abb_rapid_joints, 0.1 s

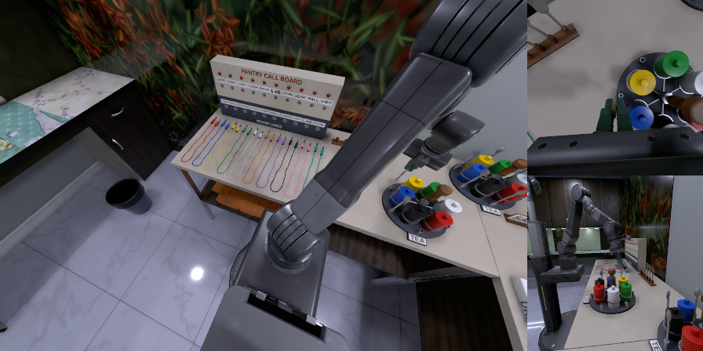R joints 33 37 87 3 42 -11, 484 -347 163, 23 -10 -97, -41 -91 0, 5. Torso joints 469. Base. Camera -102 25 699, 53 21 -82, 37 -93 0
MoveAbsJ [33.3,36.8,86.7,3.2,42.3,-11.0], vmax, fine, tool0;
g_MoveTo 5.2;
Set_torso [468.7];
Set_base [0.0,0.0,0.0];

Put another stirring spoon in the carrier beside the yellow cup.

MoveAbsJ [34.3,36.6,87.4,1.7,41.6,-5.9], vmax, fine, tool0;
g_MoveTo 0.2;
Set_base [-0.2,0.0,0.0];
